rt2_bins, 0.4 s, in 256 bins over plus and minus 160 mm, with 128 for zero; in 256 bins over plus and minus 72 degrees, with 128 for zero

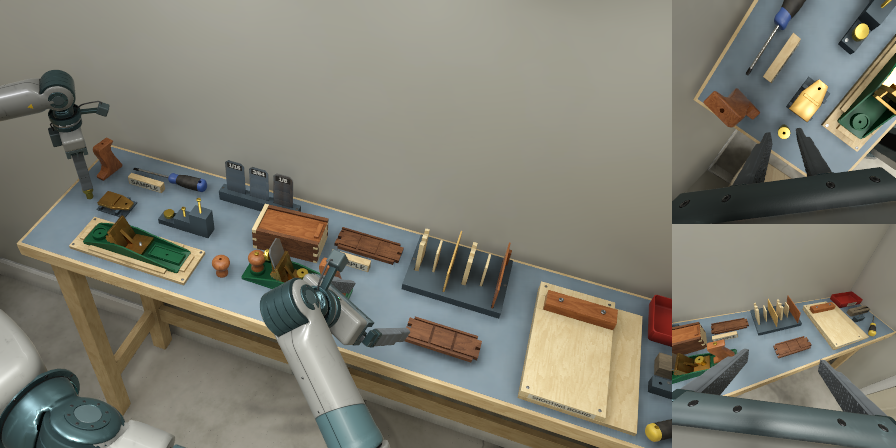R 565 -414 237, 73 -15 -67, -21 -98 0, 128. L 576 437 65, 0 0 -100, -48 -88 0, 44. Base. Camera -80 -747 1200, 58 38 -72, 59 -81 4

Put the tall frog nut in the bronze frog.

0 128 128 128 128 128 128 0 128 128 113 128 128 128 167 128 128 128
